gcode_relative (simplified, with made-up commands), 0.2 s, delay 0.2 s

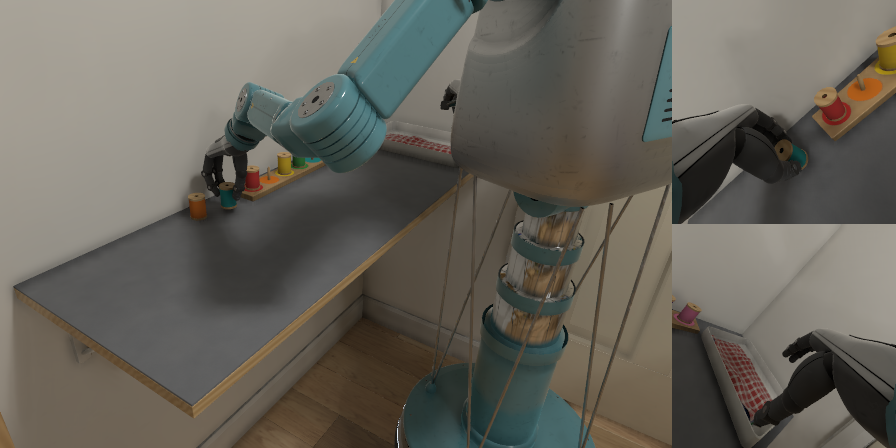R 381 -63 136, 46 -22 -86, 78 -36 51, 90, tips 16 -5 125, 21 99 125, 4 100 125. L 378 503 47, 2 1 -100, -89 -46 -2, 26, tips 16 -27 124, 21 -69 125, 4 -67 125. Base. Camera -520 757 461, 77 -43 -47, -48 -88 3

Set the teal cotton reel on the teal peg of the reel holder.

T1 G91 G1 X0.0 Y0.0 Z0.0 A0.0 B0.0 C0.0 S90.5
T2 G91 G1 X8.0 Y-15.0 Z29.7 A0.0 B0.0 C0.0 S11.6
